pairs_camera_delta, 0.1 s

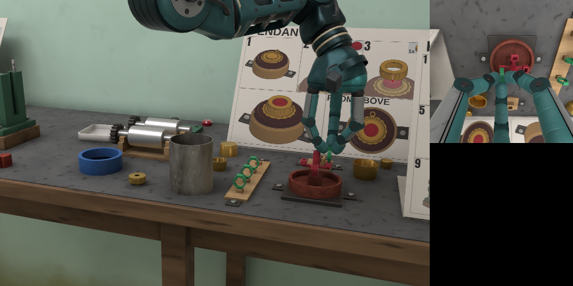R 196 1 781, -1 96 29, -68 -22 70, 4, tips 0 -10 153, 11 6 153, -7 4 152. Base. Camera 317, 1 -96 -29

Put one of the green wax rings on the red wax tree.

grip=+3 thumb thumb_x=+0 thumb_y=-2 thumb_z=+0 index index_x=+2 index_y=+1 index_z=+0 middle middle_x=-2 middle_y=+1 middle_z=+0 | base forward=+0 left=+0 turn_left=+0.0
